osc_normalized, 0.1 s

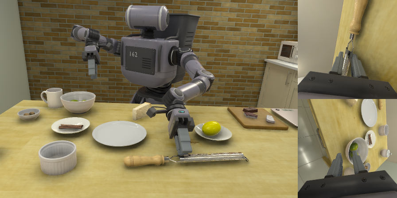R 535 29 137, 41 45 -79, 67 44 60, 30. L 687 576 26, 66 59 -47, -33 -33 -88, 25. Camera 1197 787 362, -79 -53 -32, -57 82 5

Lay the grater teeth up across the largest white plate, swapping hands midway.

[0.000, 0.000, 0.000, 0.000, 0.000, 0.000, 0.36, 0.019, 0.019, 0.000, 0.000, 0.000, 0.000, 0.46]
